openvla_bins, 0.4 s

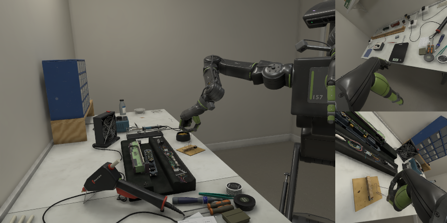R 96 97 1104, 0 92 40, -99 -5 11, 0, tips 18 39 106, 20 50 107, 6 44 65, -10 42 57, -21 41 52. L 411 5 597, 5 98 22, 53 -21 82, 96, tips 15 12 123, 21 -106 124, 4 -106 125, -13 -107 122, -28 -104 102. Camera 1167, -5 -98 -22

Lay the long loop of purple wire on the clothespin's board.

141 148 127 128 128 128 0 128 128 128 128 128 128 128 128 128 128 128 128 128 128 128 128 128 128 128 128 128 255 128 128 128 128 128 128 128 128 128 128 128 128 128 128 128
